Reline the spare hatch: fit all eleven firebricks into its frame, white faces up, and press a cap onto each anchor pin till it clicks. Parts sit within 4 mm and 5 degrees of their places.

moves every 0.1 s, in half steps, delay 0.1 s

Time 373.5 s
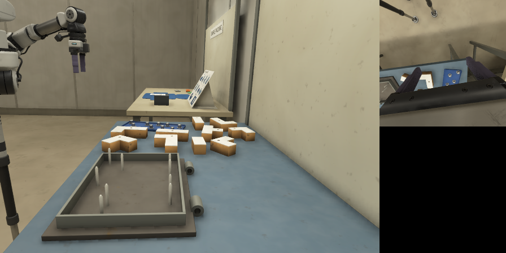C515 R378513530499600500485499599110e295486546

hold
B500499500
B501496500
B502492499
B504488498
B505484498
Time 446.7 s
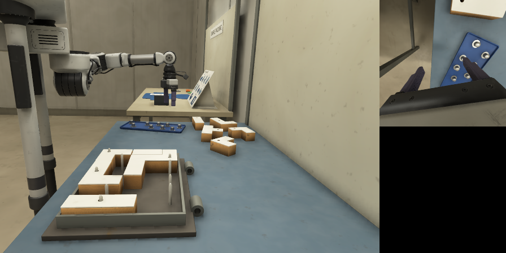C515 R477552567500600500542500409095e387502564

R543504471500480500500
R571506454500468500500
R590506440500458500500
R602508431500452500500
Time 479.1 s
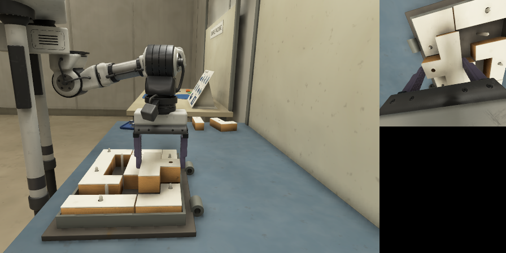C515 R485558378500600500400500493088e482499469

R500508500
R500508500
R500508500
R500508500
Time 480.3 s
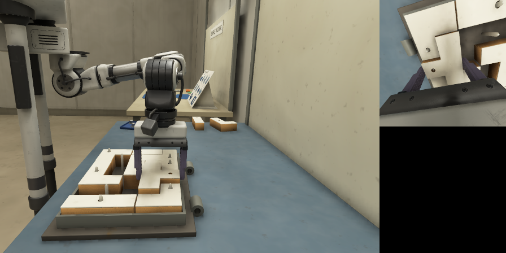C515 R485565378500600500400500493088e482502469

R498508499
R500508500
R500510500500500500510
R500506500500500500507
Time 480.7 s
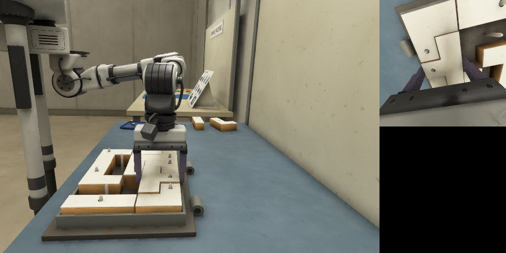C515 R485567378500600500400500493088e483503468

hold
hold
hold
hold
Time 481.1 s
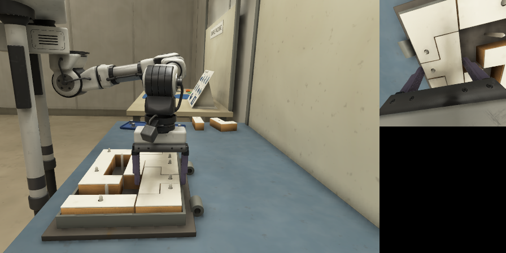C515 R485567378500600500400500493095e483503468

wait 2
R500480500
R502458505
R506450535
R512456570500500500468
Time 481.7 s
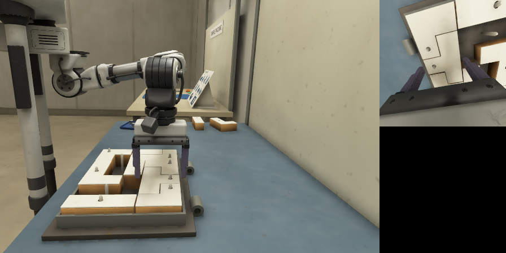C515 R486560381500600500400500493095e482500471

R517468598
R518480613
R519488620e483500614
R519490620501498503500
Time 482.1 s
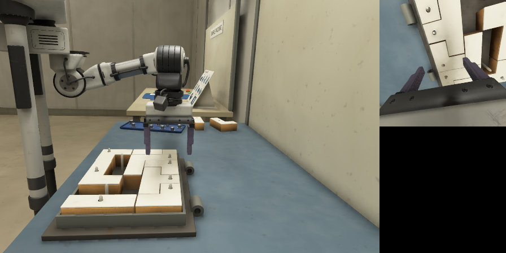C515 R490555407501600500400501493073e480497494

R519492620
R519494620
R519494620
R519494618
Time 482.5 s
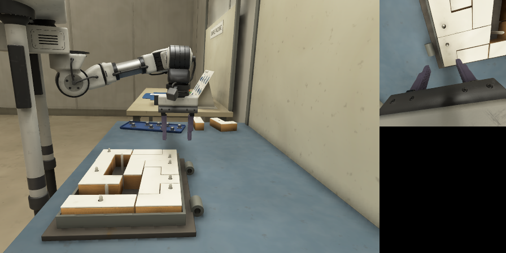C515 R494554429500600500400500492063e472498517

R521494619
R520496621
R519498620500498500500
R519498620
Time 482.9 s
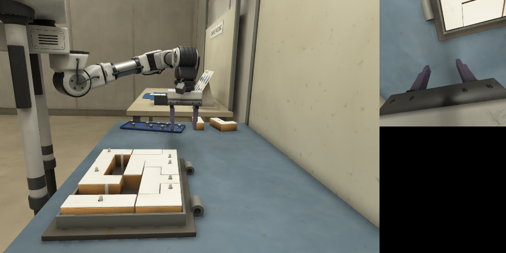C515 R498553454500600499400500491063e459499536

R519500620
R519500620
R520502621
R520504621e438520546
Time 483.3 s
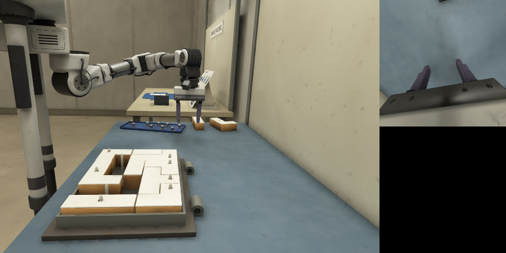C515 R502553480500600499400500491063e445502549

R519504620e441520541
R519504620
R519506618
R519508620503498499500
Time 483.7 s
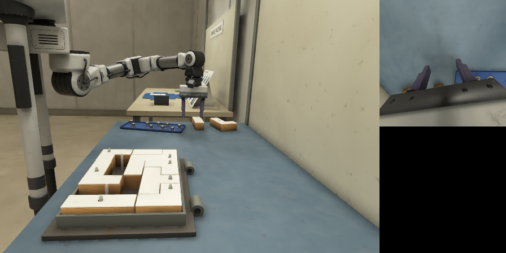C515 R507554505500600499400499491063e433506557

R519508620
R519510620
R519512618
R519512615
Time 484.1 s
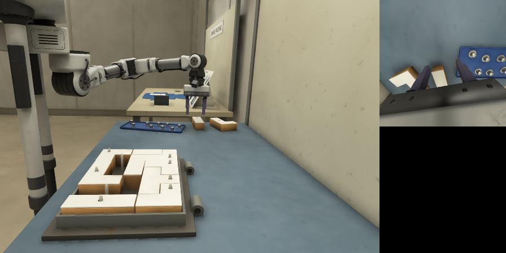C515 R511556533500600500400500490063e426508560

R516510604
R513508589
R510506565
R508504543
